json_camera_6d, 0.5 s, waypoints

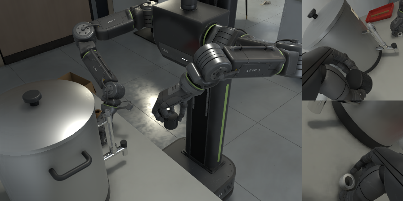R -178 157 1256, 4 80 59, -52 52 -67, 22, tips 12 15 104, 13 64 105, 5 37 62, -8 34 55, -18 33 50. L 53 45 837, 4 81 59, 99 3 -12, 31, tips 13 -17 104, 20 -60 105, 5 -61 105, -9 -36 47, -18 -35 43. Base. Camera 875, -4 -81 -59
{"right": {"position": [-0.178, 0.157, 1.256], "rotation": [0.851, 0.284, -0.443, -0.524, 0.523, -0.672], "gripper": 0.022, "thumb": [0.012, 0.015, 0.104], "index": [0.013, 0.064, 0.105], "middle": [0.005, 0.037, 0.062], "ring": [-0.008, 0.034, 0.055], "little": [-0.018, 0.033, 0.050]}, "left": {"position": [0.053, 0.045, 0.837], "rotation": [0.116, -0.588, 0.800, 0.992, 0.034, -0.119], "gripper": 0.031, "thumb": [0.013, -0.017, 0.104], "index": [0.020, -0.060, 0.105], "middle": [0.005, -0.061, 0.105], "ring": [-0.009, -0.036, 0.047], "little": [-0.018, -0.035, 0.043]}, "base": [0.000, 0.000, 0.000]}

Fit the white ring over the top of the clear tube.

{"right": {"position": [-0.178, 0.157, 1.256], "rotation": [0.851, 0.284, -0.443, -0.524, 0.523, -0.672], "gripper": 0.011, "thumb": [0.013, 0.023, 0.104], "index": [0.013, 0.056, 0.105], "middle": [0.005, 0.037, 0.062], "ring": [-0.008, 0.034, 0.055], "little": [-0.018, 0.033, 0.050]}, "left": {"position": [0.052, 0.045, 0.836], "rotation": [0.116, -0.588, 0.800, 0.992, 0.034, -0.119], "gripper": 0.016, "thumb": [0.014, -0.032, 0.101], "index": [0.019, -0.051, 0.103], "middle": [0.005, -0.054, 0.103], "ring": [-0.009, -0.036, 0.047], "little": [-0.018, -0.035, 0.043]}, "base": [0.000, 0.000, 0.000]}
